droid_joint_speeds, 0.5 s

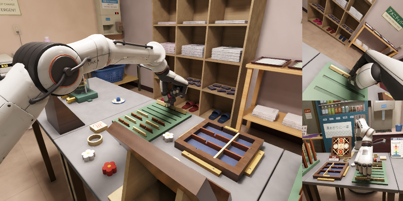R joints -14 48 52 -30 52 13, 877 185 42, 0 0 -100, 100 -9 0, 0, tips 21 55 176, 23 78 178, 9 62 94, -14 58 84, -30 58 76. Torso joints 303. Base. Camera 237 -324 416, 64 65 -40, 71 -71 -2

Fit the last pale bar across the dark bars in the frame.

[0.03, -0.07, -0.10, -0.31, 0.43, 0.27, 1.00, 0.000, 0.000, 0.000, 0.000, 0.000, 0.000, 0.000, 0.003, -0.008, 0.001, 0.004, -0.005, -0.001, 0.002, -0.006, 0.000, 0.000, 0.000, 0.000]
